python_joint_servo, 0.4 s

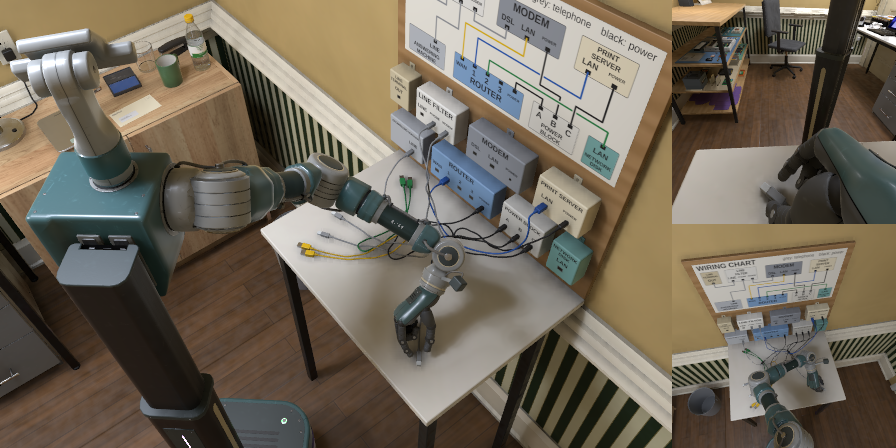R joints 53 20 119 81 -104 -86 156, 39 -520 30, -52 -17 -83, -31 95 0, 13, tips 15 28 124, 15 67 126, 6 44 75, -10 40 66, -22 39 59. Torso joints 863. Base. Camera -626 -485 1248, 64 11 -76, 8 -99 -8
arm.servo_j([0.917, 0.351, 2.084, 1.422, -1.807, -1.494, 2.731])
arm.gripper.move(0.013)
arm.move_thumb(0.015, 0.028, 0.124)
arm.move_index(0.015, 0.067, 0.126)
arm.move_middle(0.006, 0.044, 0.075)
arm.move_ring(-0.010, 0.040, 0.066)
arm.move_little(-0.022, 0.039, 0.059)
torso.move(0.863)
base.move(0.000, 0.000, 0.000)

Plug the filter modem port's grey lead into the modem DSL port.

arm.servo_j([0.885, 0.346, 2.104, 1.386, -1.782, -1.470, 2.750])
arm.gripper.move(0.012)
arm.move_thumb(0.015, 0.027, 0.124)
arm.move_index(0.016, 0.067, 0.126)
arm.move_middle(0.006, 0.044, 0.074)
arm.move_ring(-0.010, 0.040, 0.065)
arm.move_little(-0.021, 0.039, 0.059)
